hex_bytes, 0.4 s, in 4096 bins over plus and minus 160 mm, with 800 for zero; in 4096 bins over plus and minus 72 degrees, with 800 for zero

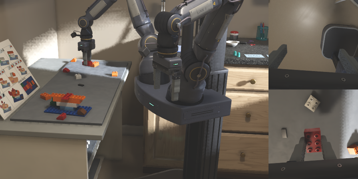R -259 512 1844, 0 100 1, 40 -1 92, 30. L 107 390 1056, 0 100 0, -41 0 91, 110. Base. Camera 632, 0 34 94, 100 -1 0

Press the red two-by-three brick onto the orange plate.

70922F7F280C7FF7ACFFF8047FC803800800800000800800800
